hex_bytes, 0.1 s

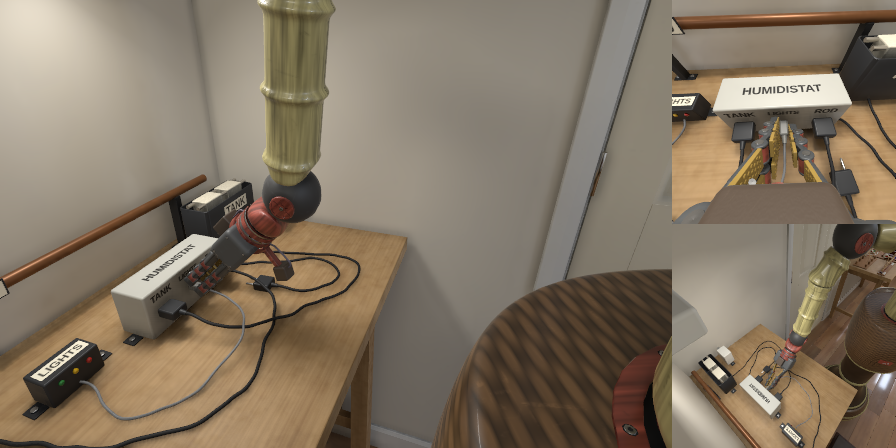R -246 404 582, -65 70 28, 37 -2 93, 15. Camera 470, -1 45 89, 100 2 0

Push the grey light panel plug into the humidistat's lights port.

801800801800800800C27
